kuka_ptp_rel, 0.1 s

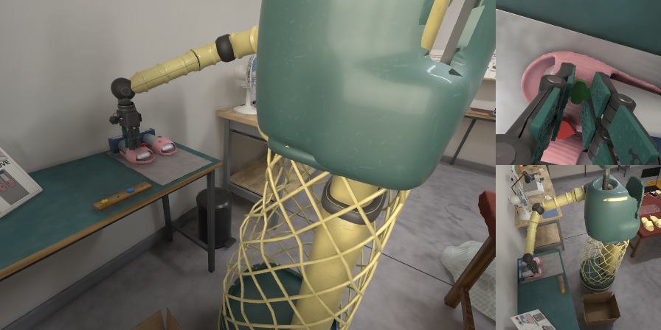R joints 79 11 74 79 83 70 -17, 759 126 872, 0 0 -100, 100 -5 0, 19. Torso joints 834. Base. Camera -172 645 1289, 47 -75 -46, -83 -56 7

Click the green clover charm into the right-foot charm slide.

GRIP(31.0)
